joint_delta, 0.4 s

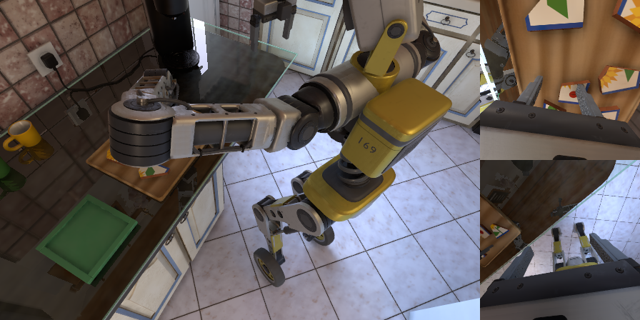R joints 116 10 -83 95 -63 98 -92, 339 31 1128, 0 0 -100, 0 -100 0, 110. L joints -13 112 -3 120 -79 64 -45, 335 387 929, 1 0 -100, 96 26 1, 65. Torso joints 399. Base. Camera -189 540 1551, 45 -36 -82, -59 -81 3

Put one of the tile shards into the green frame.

R500500500498500501499500 L511521536481552537491501 B500500500
